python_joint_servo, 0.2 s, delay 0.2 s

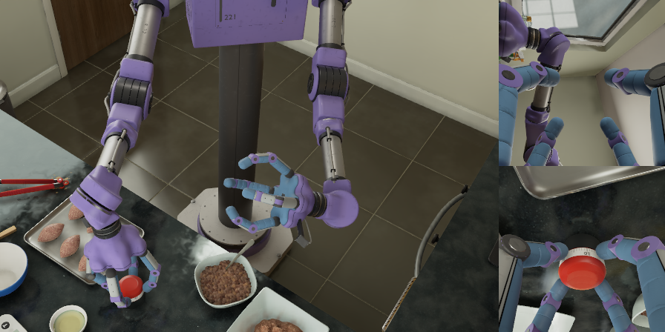R joints 56 17 47 58 -115 -49, 794 -414 52, 20 13 -97, 20 96 17, 57, tips 0 -38 178, 38 0 178, 0 39 178, -38 0 179. L joints 53 -13 32 -104 101 -76, 728 -147 277, -4 -91 41, 80 22 56, 85, tips 0 53 179, 52 0 179, 0 -52 179, -52 0 179. Camera 1523 -326 1213, -67 16 -73, 19 98 4
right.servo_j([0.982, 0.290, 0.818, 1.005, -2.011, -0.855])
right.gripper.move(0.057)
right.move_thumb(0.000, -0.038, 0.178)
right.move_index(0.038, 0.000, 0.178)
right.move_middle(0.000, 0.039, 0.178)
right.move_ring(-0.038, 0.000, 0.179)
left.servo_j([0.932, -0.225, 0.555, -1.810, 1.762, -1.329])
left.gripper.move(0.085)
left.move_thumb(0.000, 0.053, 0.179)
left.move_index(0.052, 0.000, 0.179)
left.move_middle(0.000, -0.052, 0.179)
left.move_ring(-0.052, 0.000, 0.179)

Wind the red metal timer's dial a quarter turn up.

right.servo_j([1.000, 0.302, 0.842, 1.069, -2.075, -0.810])
right.gripper.move(0.042)
right.move_thumb(0.000, -0.030, 0.175)
right.move_index(0.025, 0.000, 0.173)
right.move_middle(0.000, 0.026, 0.173)
right.move_ring(-0.024, 0.001, 0.173)
left.servo_j([0.931, -0.225, 0.557, -1.810, 1.762, -1.328])
left.move_thumb(0.000, 0.052, 0.179)
